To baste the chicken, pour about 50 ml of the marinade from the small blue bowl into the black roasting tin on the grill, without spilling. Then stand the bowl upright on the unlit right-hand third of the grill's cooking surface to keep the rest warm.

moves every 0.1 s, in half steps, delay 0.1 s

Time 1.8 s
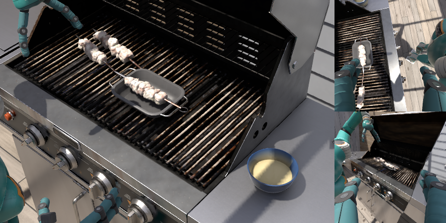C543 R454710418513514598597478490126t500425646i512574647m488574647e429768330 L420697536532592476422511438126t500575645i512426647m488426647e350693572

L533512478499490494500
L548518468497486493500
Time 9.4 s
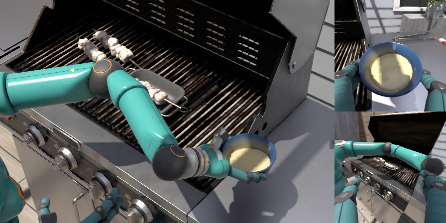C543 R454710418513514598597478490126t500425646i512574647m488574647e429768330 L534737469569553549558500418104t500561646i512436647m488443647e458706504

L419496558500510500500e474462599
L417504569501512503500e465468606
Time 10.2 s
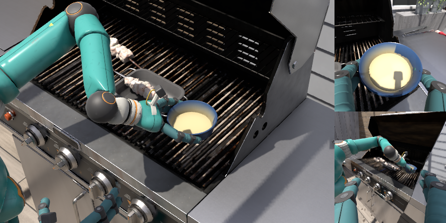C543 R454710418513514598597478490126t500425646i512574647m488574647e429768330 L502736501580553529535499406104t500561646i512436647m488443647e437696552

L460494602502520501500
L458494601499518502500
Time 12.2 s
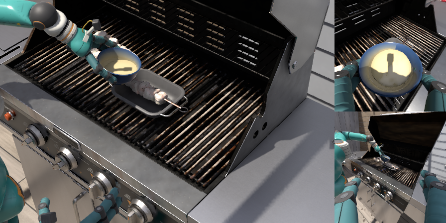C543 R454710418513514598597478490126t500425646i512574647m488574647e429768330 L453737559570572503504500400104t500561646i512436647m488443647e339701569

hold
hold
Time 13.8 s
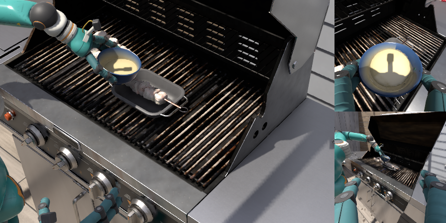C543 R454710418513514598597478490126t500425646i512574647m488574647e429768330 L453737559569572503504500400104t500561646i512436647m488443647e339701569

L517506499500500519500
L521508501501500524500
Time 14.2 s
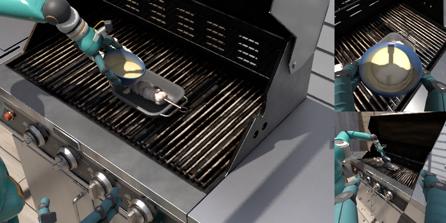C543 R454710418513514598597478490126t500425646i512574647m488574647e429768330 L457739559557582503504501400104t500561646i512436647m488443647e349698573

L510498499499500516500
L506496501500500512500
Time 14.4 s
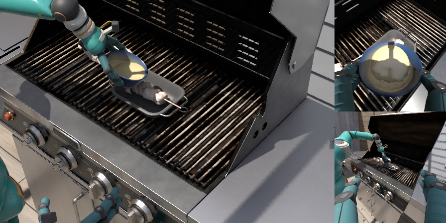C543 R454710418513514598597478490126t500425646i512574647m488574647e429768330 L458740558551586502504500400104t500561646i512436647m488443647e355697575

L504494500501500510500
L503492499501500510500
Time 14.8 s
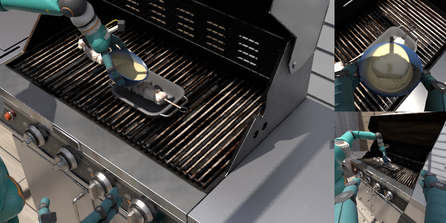C543 R454710418513514598597478490126t500425646i512574647m488574647e429768330 L459739558543590502504501400104t500561646i512436647m488443647e361696577

L503492499499500509500
L503492499499500509500
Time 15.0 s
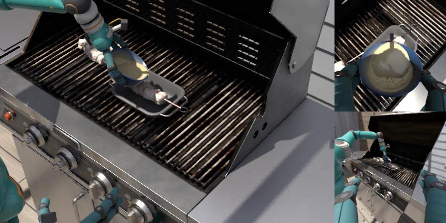C543 R454710418513514598597478490126t500425646i512574647m488574647e429768330 L459738558539592502503501400104t500561646i512436647m488443647e365695577

L503490499500500512500
L504490500500500512500
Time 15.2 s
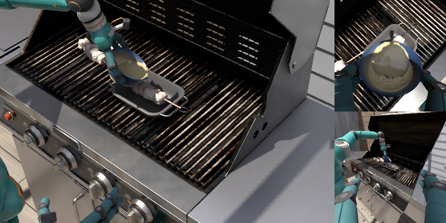C543 R454710418513514598597478490126t500425646i512574647m488574647e429768330 L460737558536593502503501400104t500561646i512436647m488443647e367695577

L504492500501500510500
L503492499501500510500
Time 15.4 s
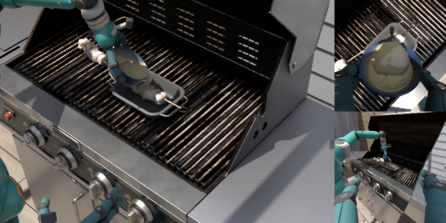C543 R454710418513514598597478490126t500425646i512574647m488574647e429768330 L460736558532595502503501400104t500561646i512436647m488443647e370695578

L503492499499500509500
L504492500499500509500
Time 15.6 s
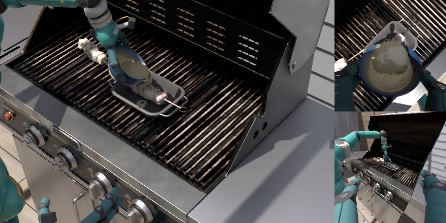C543 R454710418513514598597478490126t500425646i512574647m488574647e429768330 L460736558528596502503501400104t500561646i512436647m488443647e373695578

hold
hold
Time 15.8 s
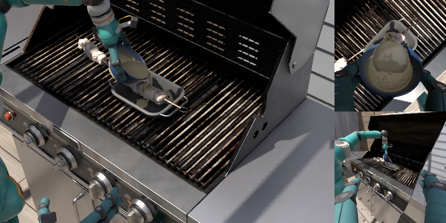C543 R454710418513514598597478490126t500425646i512574647m488574647e429768330 L461735558525597501503501400104t500561646i512436647m488443647e376695578

hold
hold
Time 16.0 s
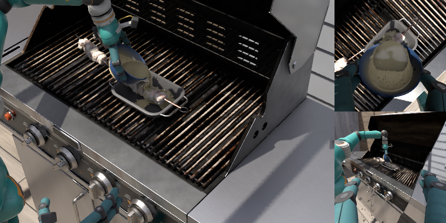C543 R454710418513514598597478490126t500425646i512574647m488574647e429768330 L461735558525597502503501400104t500561646i512436647m488443647e376695578

hold
hold
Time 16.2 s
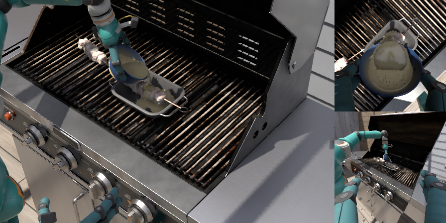C543 R454710418513514598597478490126t500425646i512574647m488574647e429768330 L461735558525597502503501400104t500561646i512436647m488443647e376695578

hold
hold
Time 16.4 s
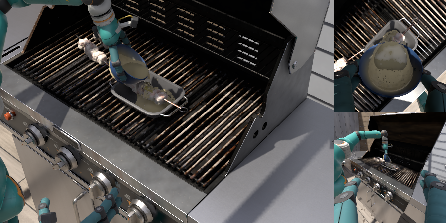C543 R454710418513514598597478490126t500425646i512574647m488574647e429768330 L461735558525597502503501400104t500561646i512436647m488443647e376695578

hold
hold
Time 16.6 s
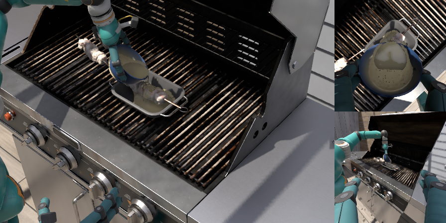C543 R454710418513514598597478490126t500425646i512574647m488574647e429768330 L461735558525597502503501400104t500561646i512436647m488443647e376695578

L497504501500500493500
L493508500501500484500
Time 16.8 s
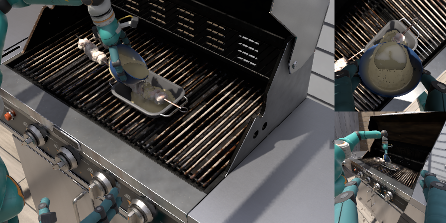C543 R454710418513514598597478490126t500425646i512574647m488574647e429768330 L461735558526597501503501400104t500561646i512436647m488443647e376695578

L488512500501500475500
L489516498500500469500e430508492
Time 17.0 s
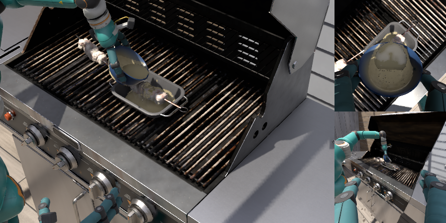C543 R454710418513514598597478490126t500425646i512574647m488574647e429768330 L460737558533594502503501400104t500561646i512436647m488443647e372695578

L498512496500500465500
L508504495500500465500
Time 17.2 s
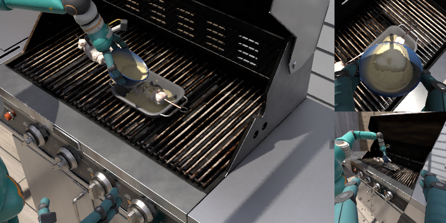C543 R454710418513514598597478490126t500425646i512574647m488574647e429768330 L459739558544590502503501400104t500561646i512436647m488443647e364696577

L514494492502500466500
L521486489500500465500
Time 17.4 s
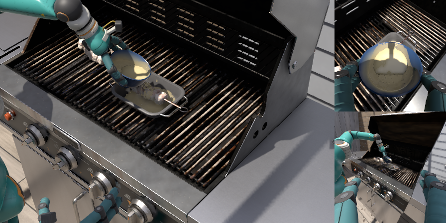C543 R454710418513514598597478490126t500425646i512574647m488574647e429768330 L461739558556583503504501400104t500561646i512436647m488443647e358696576

L526484488500500465500
L529488487500500465500
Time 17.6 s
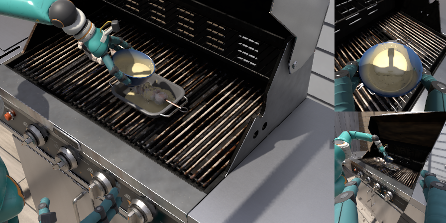C543 R454710418513514598597478490126t500425646i512574647m488574647e429768330 L464737557566575503504501400104t500561646i512436647m488443647e354697575

L527498491501502468500
L523506493503502469500e489510498
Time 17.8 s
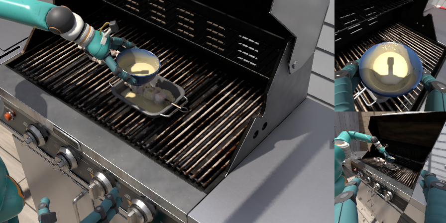C543 R454710418513514598597478490126t500425646i512574647m488574647e429768330 L468736555575565504504501400104t500561646i512436647m488443647e352697574

L515508495500500477500
L508506495498500485500
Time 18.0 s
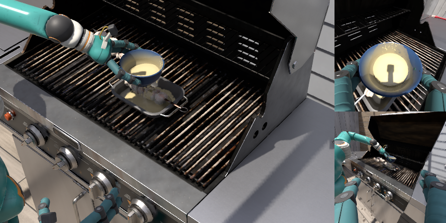C543 R454710418513514598597478490126t500425646i512574647m488574647e429768330 L470737555582557504504501400104t500561646i512436647m488443647e351698574

L501502498501500491500
hold
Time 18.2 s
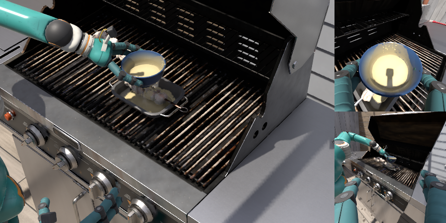C543 R454710418513514598597478490126t500425646i512574647m488574647e429768330 L471738555585553504504500400104t500561646i512436647m488443647e350698574

hold
L500500500
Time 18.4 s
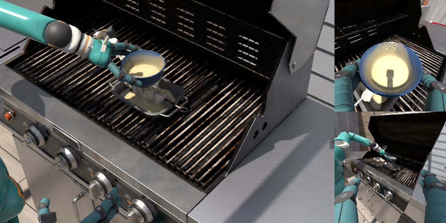C543 R454710418513514598597478490126t500425646i512574647m488574647e429768330 L471737555585552504504501400104t500561646i512436647m488443647e350699574

hold
hold
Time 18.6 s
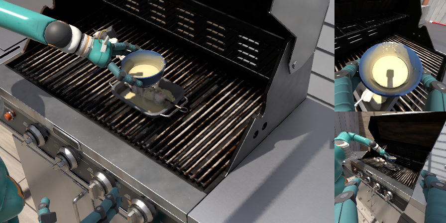C543 R454710418513514598597478490126t500425646i512574647m488574647e429768330 L471738555585552504504501400104t500561646i512436647m488443647e350699574

hold
hold
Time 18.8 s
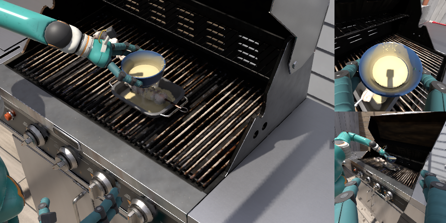C543 R454710418513514598597478490126t500425646i512574647m488574647e429768330 L471738555585552504504501400104t500561646i512436647m488443647e350699574

hold
hold
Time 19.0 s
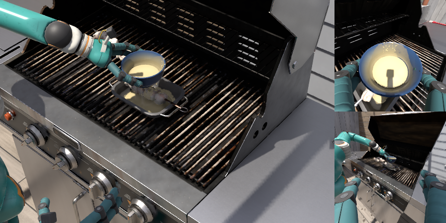C543 R454710418513514598597478490126t500425646i512574647m488574647e429768330 L471738555585552504504501400104t500561646i512436647m488443647e350699574

hold
hold
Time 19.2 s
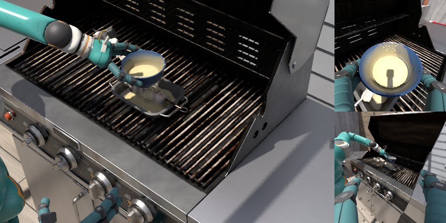C543 R454710418513514598597478490126t500425646i512574647m488574647e429768330 L471738555585553504504501400104t500561646i512436647m488443647e350699574

hold
L508498491
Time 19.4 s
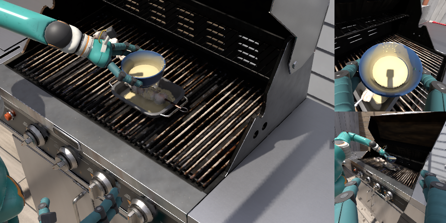C543 R454710418513514598597478490126t500425646i512574647m488574647e429768330 L471738555585553504504501400104t500561646i512436647m488443647e350699574

L519498481
L532498471
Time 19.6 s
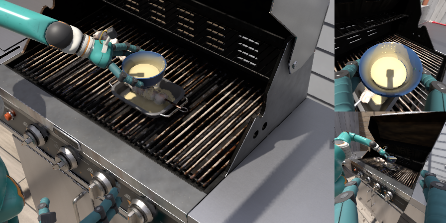C543 R454710418513514598597478490126t500425646i512574647m488574647e429768330 L472738553585552504504501400104t500561646i512436647m488443647e351699574

L545498462
L556498448500496500500
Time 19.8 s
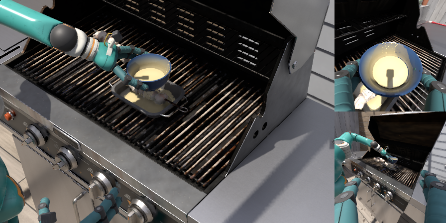C543 R454710418513514598597478490126t500425646i512574647m488574647e429768330 L476738550585553504504501400104t500561646i512436647m488443647e356699576

L560498434500494500500
L561498425500494500500
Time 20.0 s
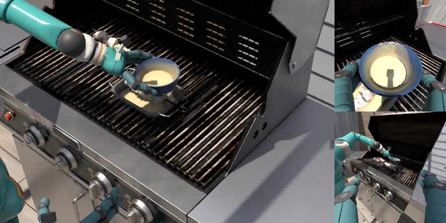C543 R454710418513514598597478490126t500425646i512574647m488574647e429768330 L483737544585553506506501400104t500561646i512436647m488443647e366698578

L559500424498494499500
L561498425499492497500
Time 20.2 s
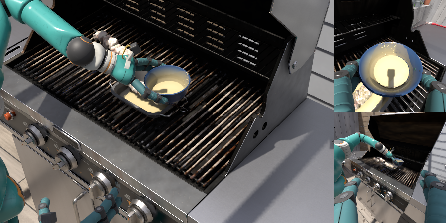C543 R454710418513514598597478490126t500425646i512574647m488574647e429768330 L489738535584553507508501400104t500561646i512436647m488443647e380697579

L562500426501492498500
L562504426500494500500e620498462
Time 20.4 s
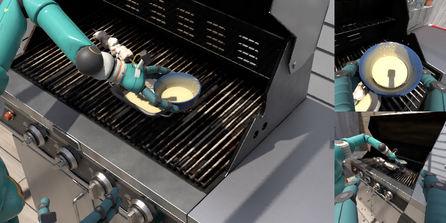C543 R454710418514514598597478490126t500425646i512574647m488574647e429768330 L496738527585552510512501401104t500561646i512436647m488443647e394697577

L558512433500496500500e606500455
L549528443501496498500e590510457
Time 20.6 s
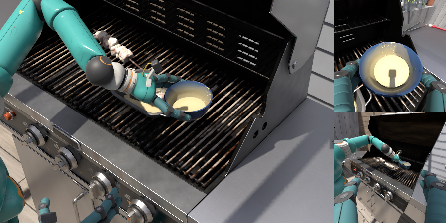C543 R454710418514514598597478490126t500425646i512574647m488574647e429768330 L503738519584553512514501401104t500561646i512436647m488443647e407697573

L536548457e568516467
L521556473
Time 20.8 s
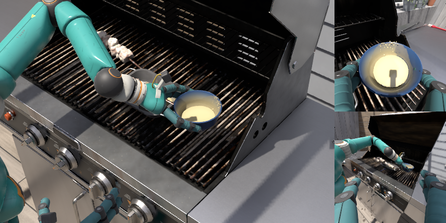C543 R454710418513514598597478490126t500425646i512574647m488574647e429768330 L509743513584552514515501401104t500561646i512436647m488443647e418698568

L510558487500500500500
L503556495
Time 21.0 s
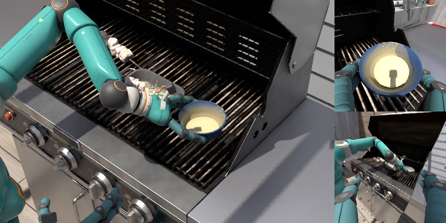C543 R454710418513514598597478490126t500425646i512574647m488574647e429768330 L511749511584552514515501401104t500561646i512436647m488443647e423700566

L499548497
L498540499
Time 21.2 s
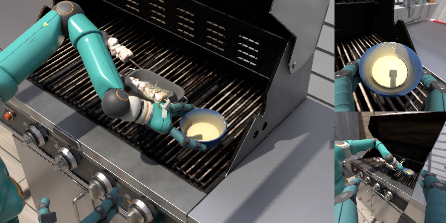C543 R454710418513514598597478490126t500425646i512574647m488574647e429768330 L511755511584553514516501401104t500561646i512436647m488443647e426703565

L497530501
L497514501
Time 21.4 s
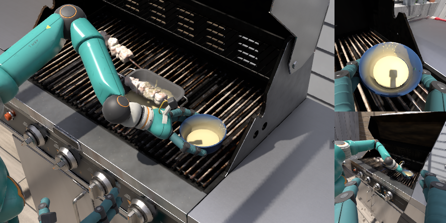C543 R454710418513514598597478490126t500425646i512574647m488574647e429768330 L511759511584552514516501401104t500561646i512436647m488443647e427706565

hold
L500498500
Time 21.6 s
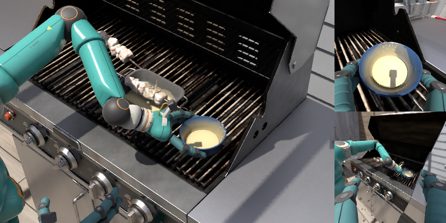C543 R454710418513514598597478490126t500425646i512574647m488574647e429768330 L511761511584552514516501401104t500561646i512436647m488443647e427707565

hold
L500500500
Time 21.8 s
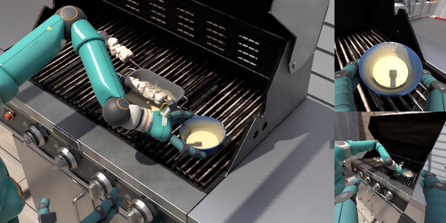C543 R454710418513514598597478490126t500425646i512574647m488574647e429768330 L511761511584552514516501401104t500561646i512436647m488443647e427707565

L500504500
L500508500
